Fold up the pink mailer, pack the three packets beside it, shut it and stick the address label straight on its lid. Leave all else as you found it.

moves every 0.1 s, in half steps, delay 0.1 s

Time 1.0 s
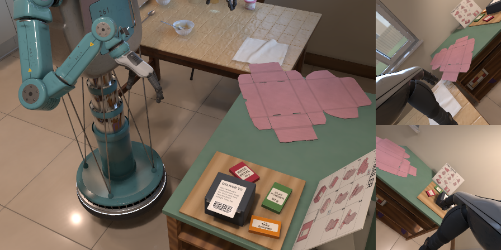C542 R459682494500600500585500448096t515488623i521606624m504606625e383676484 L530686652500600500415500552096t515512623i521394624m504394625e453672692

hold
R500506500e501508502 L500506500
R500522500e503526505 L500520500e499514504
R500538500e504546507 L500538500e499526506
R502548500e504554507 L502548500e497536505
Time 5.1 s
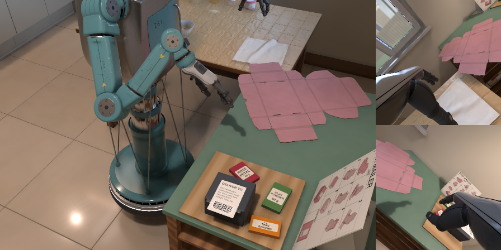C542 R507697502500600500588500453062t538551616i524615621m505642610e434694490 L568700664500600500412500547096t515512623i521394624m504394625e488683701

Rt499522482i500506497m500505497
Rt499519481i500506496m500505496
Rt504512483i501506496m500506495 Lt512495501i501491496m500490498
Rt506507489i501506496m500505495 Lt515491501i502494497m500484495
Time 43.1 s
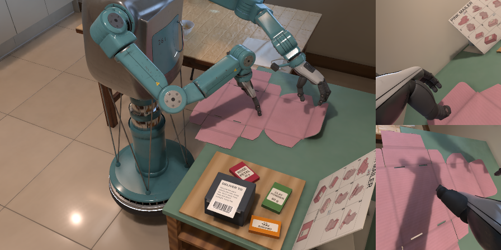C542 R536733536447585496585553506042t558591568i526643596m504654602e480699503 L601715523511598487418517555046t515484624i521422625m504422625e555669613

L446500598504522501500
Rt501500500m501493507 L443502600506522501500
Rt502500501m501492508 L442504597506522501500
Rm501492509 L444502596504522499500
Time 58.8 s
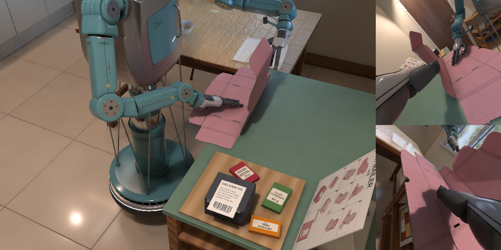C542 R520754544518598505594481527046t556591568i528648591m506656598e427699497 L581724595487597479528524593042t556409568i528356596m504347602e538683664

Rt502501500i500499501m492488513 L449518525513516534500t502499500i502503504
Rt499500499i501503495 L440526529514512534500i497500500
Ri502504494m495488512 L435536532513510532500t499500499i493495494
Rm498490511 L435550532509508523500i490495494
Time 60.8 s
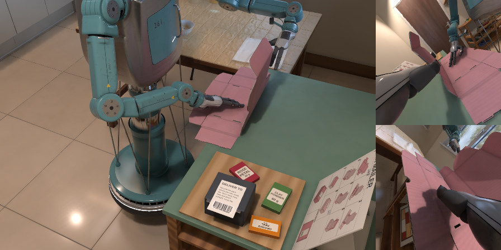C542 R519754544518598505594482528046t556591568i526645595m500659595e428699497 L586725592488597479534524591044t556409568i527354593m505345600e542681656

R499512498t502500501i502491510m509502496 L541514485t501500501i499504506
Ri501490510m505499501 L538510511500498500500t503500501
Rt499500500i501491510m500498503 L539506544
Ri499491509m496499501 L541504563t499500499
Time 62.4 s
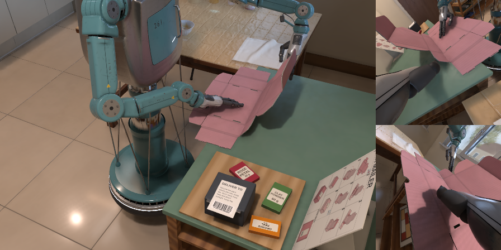C542 R520754544518598505594481527044t556591568i527644596m510658596e428699497 L603733605506598520530479593044t555408568i527355595m504344599e550671650

Rt499500500i498493508m495504495
Ri498494508m493500501 Lt499500500
Ri499494508m495497504
Ri499491510m497494508 L490506498502500499500
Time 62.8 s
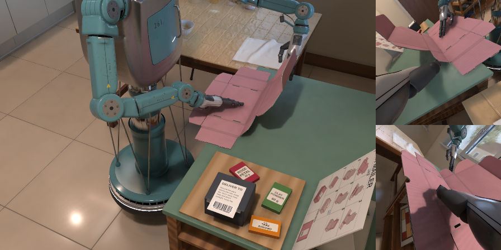C542 R519754544517598505594482527046t556592568i527646594m507660593e428699497 L603732605506598520530479593044t558408569i527355595m504344599e550671650

Rt501500500i500495506m499494507 L471514491511500496500
Rt503500500i501498502m498490511 L454518485517498496500t501500500
Ri502499500m498488513 L446520483517498496500t503500501
Rt499500499i502500499 L448510494514498495500
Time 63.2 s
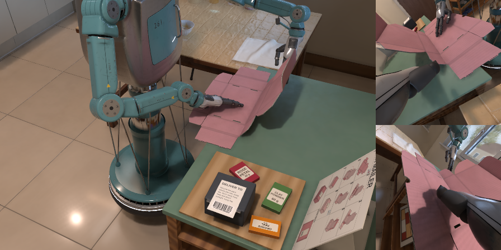C542 R520754544518598505594482528045t557592569i526645595m505657597e427699497 L598735603508596527529472592044t556408568i527355595m504344599e548674652

Ri502498502m498489512 L456488514t499500500
Rt498500500i502496505m497490512 L457470525502500500500i501498497
Ri501494507m497490511 L450466519i502496494
Rt501500501i500492509m497490511 L446470504i503496494
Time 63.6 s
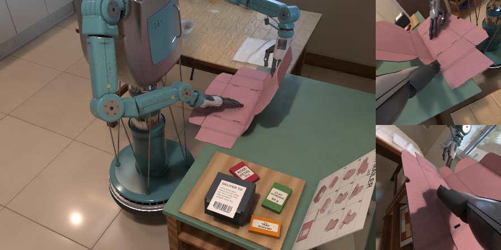C542 R520754544518598505594481528044t556592568i528645595m504657598e428699497 L587733605511594533527465590044t556408569i526355595m504344599e544677661

Rt502500501i499492509m497488513 L444476485t501500500i503496494
L448484469t503500500i504496494
Rt499500500i498493508m498488513 L453496456i503497494
Rm499488512 L461508450t499500500i502497495
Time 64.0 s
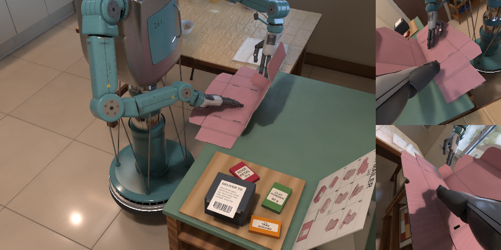C542 R520753544519598505594481528042t558592569i527643598m504655600e428699497 L576727603511594533527465590045t557408568i528352591m504344599e542677666

Ri499494505 L472518444i499500501m501498497
Ri500498502m501489511 L487518452i498502503m501496494
Rt501500500i501500499 L496510472i497504506m501496494
Rt503500500i502500499m502488511 L500502502t501500500i498505507
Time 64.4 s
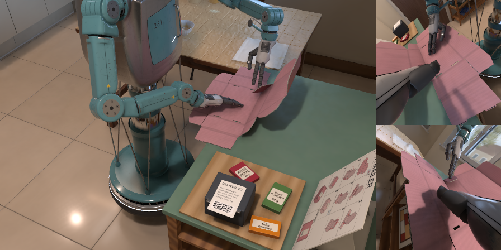C542 R520753544519598505594480528042t556592569i526642598m504654601e428699497 L570730592510594533527465590045t556408568i529351590m505345601e542681659

Rm501488512 L501500531t503500500
Rt499500500 L505502548m498496494
Rt497499499i499499502m500489511 L510508552t499500500m497496494
Rt498500499i498496505m499489511 L520514548m496496493
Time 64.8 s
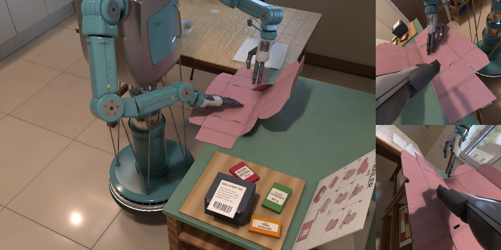C542 R520753544518598505594481528043t558592569i528644595m505655599e428699497 L570730597510594533528466590044t558408568i527356596m505343598e541680664

Ri497496506m498490511 L529516542m498497495
R495500497t501500500i497496505m498491510 L529512532m501500500
R497468497497500512500t502500501i497496506m498493509 Lt501500500m502501501
R499454496498498510500m498492509 L505500503t502500500m502501501
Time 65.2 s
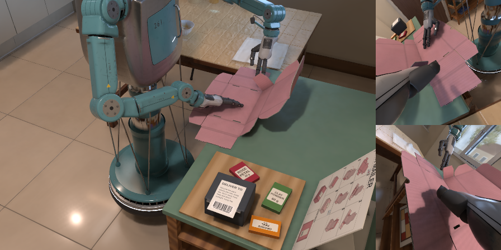C542 R520753544518598505594482528042t556592568i526643597m504655600e428699496 L575733606510594533528466590044t556408568i527356597m502342596e540679669

R500468498t499500500i501500500m499496505 Lm501500500
Ri502502496m501502497 Lt499501500
Ri502503496m502505494
Rm502505494 Lm500499499
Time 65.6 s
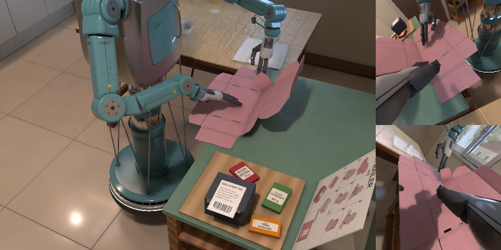C542 R519747544514599504595486529038t556592568i525641600m503648608e429697494 L575733606510594533528466590043t557408568i527356597m504345600e540678669

Rt501500500
R502498500t506496504i499489511m500485512 L497500503t501499500
R509484498496492507500t512483518i495447528m500446522 L481498537489494502500t502499500
R517466496494482517500t506468534i495445526m500444520 L463492578478486505500
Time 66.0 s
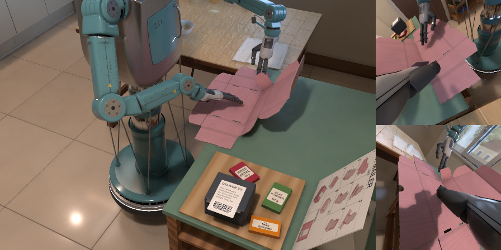C542 R519747544513599504595486529040t557591569i526641599m504650605e430697494 L575733607510594533528466590044t556409568i527356597m504344599e540678670

R521456497493478523500t484455545i496457515 L452488600474482506500t499500500
R519460498491476522500t452452540i499478503 L448488597474482506500
R524470502492474515500t451465525i500486501m500490501 L432500570474482506500
R530484505496474509500i500488500m500488500 L412516543474482504500
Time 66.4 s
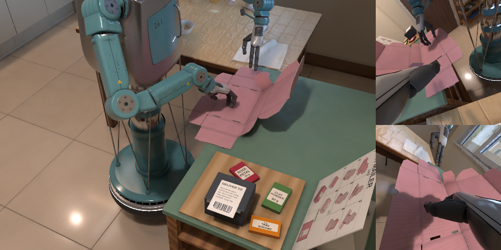C542 R523738543498600498589502545034t539540620i521584625m504595625e447690489 L564731626503599515516485598043t556408568i527356597m504344599e525664700

R533490508496474507500i500488500m500488500 L399524525474482504500t501500500
R533492508497476505500i500487500m500488500 L399526517475484502500t503500500
R525494506498482501500i500495500m500488500 L423520511479488501500
R514498503500490502500i500494500m500488500 L455512506487492501500t499500500
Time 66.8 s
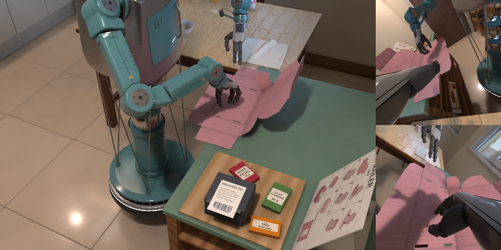C542 R529736544494600495580508559033t515529625i521571626m505582625e455687489 L545735630501600498505501600043t557408568i527356597m504344599e520649708

R508498502500494502500m500488500 L473508502491496502500
R508498502500494500500t500505499i500495499m500500499 L475508502494496501500
R508498502500494500500t500500499i500499500m500499500 L475506502494496501500
R508498502498494500500m500499500 L475506502494496501500t501500500
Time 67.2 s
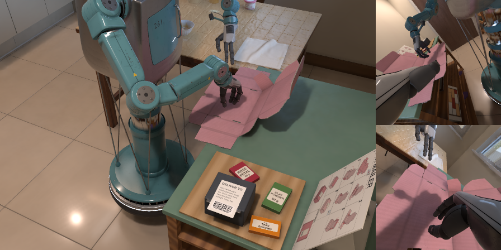C542 R531735545494600494576509565023t515529624i521565625m505569625e458686490 L537737631501600491500509600043t556408568i527356597m504344599e522643708

R508498502498494501500t501505499i500496499m500495500 L473506502492496500500t503500500
R508498502500494502500t501512497i500491498m500494499e515488499 L475506502494496501500
R516498504500488502500t501514496i500491497m500495498 L460518497492494500500t499500500
R523496507497480503500t500496501i500503501m499500500 L432534484486490499500
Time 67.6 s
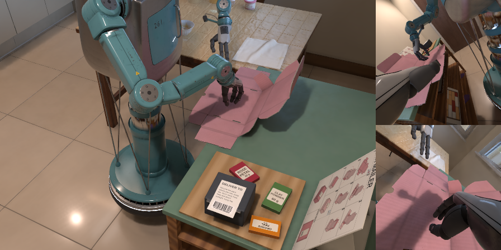C542 R533735545493600493573510568015t516534623i521561624m505567625e461684490 L532738631501599486497514599043t558408569i527356597m504344599e522641708

R529492509497476503500t499489503i500508502m500500501 L416544472484486498500
R533490510497474503500 L415548461484486498500
R525506506497480503500 L419550450486488499500t501500500
R510528502 L424552447488490499500t502500500
